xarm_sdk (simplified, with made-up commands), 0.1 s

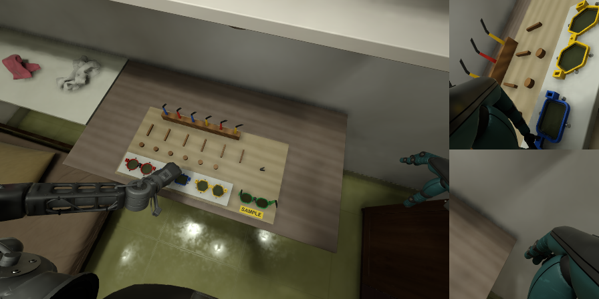R 449 -409 341, 0 0 -100, 100 0 0, 96, tips 15 -12 123, 21 106 124, 4 106 125, -13 107 122. L 326 279 54, 19 28 -94, -85 53 -2, 10, tips 15 -28 124, 16 -61 126, 6 -44 69, -10 -42 61. Base. Head 17 69. Camera 213 17 822, 35 11 -93, 30 -96 0
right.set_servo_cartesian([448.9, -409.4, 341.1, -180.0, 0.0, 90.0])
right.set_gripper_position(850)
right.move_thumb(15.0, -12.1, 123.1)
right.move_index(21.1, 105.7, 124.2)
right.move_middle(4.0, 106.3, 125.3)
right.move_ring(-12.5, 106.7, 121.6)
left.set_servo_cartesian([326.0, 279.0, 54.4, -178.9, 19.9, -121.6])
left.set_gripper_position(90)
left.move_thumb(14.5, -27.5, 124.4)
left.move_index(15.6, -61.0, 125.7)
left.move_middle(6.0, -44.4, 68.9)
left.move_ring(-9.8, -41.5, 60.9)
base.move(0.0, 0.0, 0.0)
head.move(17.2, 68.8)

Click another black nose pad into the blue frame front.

right.set_servo_cartesian([449.0, -409.3, 341.2, -180.0, 0.0, 90.0])
right.move_thumb(14.9, -12.0, 123.1)
left.set_servo_cartesian([326.0, 279.0, 49.5, -178.9, 19.9, -121.6])
left.set_gripper_position(0)
left.move_thumb(15.2, -32.9, 123.3)
left.move_index(16.2, -56.4, 124.4)
left.move_middle(5.8, -44.1, 69.3)
left.move_ring(-9.8, -41.6, 60.9)
